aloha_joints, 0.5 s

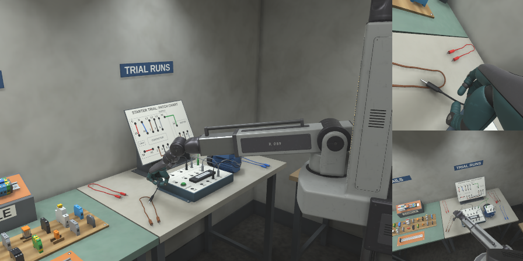R joints -9 82 122 -11 -46 5, 748 96 58, 0 -13 -99, 99 11 -1, 1, tips 18 33 104, 18 63 104, 6 37 87, -9 31 78, -18 32 70. Torso joints 704. Base. Camera 34 1213 667, 41 -88 -26, -91 -42 -1
[-0.159, 1.430, 0.122, -0.187, -0.804, 0.091, 0.01, 0.018, 0.033, 0.104, 0.018, 0.063, 0.104, 0.006, 0.037, 0.087, -0.009, 0.031, 0.078, -0.018, 0.032, 0.070, 0.704, 0.000, 0.000, 0.000]

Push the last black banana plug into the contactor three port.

[-0.159, 1.421, 0.123, -0.184, -0.794, 0.094, 0.02, 0.018, 0.033, 0.104, 0.018, 0.063, 0.104, 0.006, 0.036, 0.087, -0.009, 0.031, 0.078, -0.018, 0.032, 0.071, 0.704, 0.000, 0.000, 0.000]
